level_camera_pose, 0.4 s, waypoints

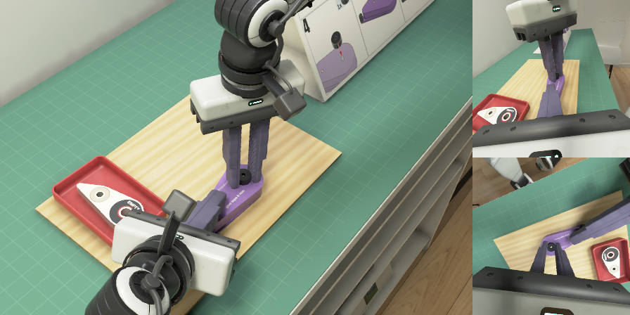R 26 615 540, 0 100 0, -93 0 -37, 20. L -11 611 487, 29 45 84, 94 1 -33, 0. Base. Camera 652, 2 73 68, 100 -3 0
R506654385500600500407500463020 L497653372529545584594501467000 B500500500

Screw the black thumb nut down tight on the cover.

R506654385500600499409501542000 L497657371529548583594500467000
